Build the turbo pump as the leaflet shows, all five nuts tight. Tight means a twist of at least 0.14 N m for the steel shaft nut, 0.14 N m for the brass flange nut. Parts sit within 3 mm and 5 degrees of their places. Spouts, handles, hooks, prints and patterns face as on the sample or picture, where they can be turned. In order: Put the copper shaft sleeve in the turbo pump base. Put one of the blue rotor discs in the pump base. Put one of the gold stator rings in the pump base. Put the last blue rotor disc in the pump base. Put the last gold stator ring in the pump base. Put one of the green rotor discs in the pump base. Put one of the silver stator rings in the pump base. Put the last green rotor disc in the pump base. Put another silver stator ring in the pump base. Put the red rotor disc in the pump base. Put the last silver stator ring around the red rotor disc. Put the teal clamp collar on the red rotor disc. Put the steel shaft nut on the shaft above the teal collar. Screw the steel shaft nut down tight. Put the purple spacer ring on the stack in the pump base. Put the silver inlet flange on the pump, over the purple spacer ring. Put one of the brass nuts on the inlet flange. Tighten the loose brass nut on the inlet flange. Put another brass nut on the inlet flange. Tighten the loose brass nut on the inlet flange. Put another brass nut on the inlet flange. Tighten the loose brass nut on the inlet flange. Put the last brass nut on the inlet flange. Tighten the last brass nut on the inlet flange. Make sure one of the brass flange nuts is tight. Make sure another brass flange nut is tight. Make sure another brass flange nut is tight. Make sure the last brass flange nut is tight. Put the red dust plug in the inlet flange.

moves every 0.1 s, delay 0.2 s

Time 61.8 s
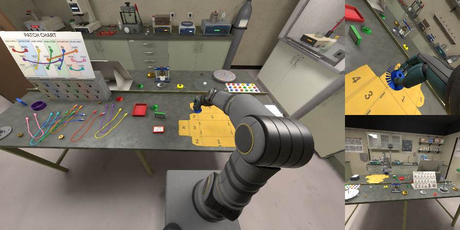C550 R542625375498600505482495598017t513525604i518554606m503555605e546546278 E500550

R570482504500505500500
R570482504500505500500m500497499
R570482504500505500500i499493498
R570482504500505500500
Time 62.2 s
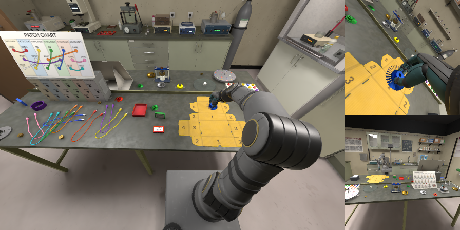C550 R565619377499600505488495599016t513525604i518554605m504555605e550546279 E500550

R569482504500505500500
R569482504500505500500
R568482504500506499500
R561483504500505499500
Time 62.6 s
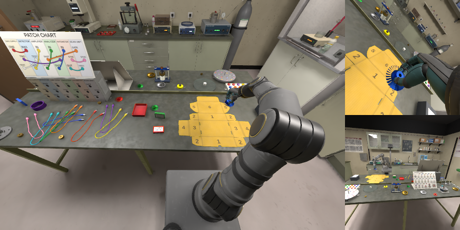C550 R588613378499600505493495600016t513525604i518554606m504554605e557549283 E500550

R551486503500504499500
R534491502
R518495501
R506498501500501500500
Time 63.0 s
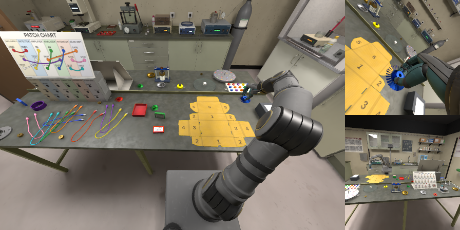C550 R609608379500600505499495600016t513525604i517554606m504554605e565554289 E500550

hold
hold
hold
hold
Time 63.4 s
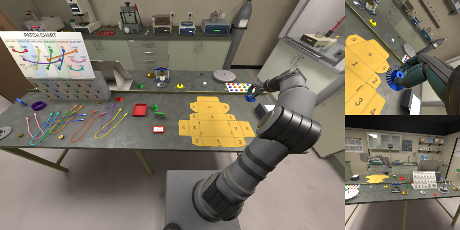C550 R613607379500600505500495600016t513525604i517554606m504554605e568555290 E500550

hold
hold
R499500500
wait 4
B500498500
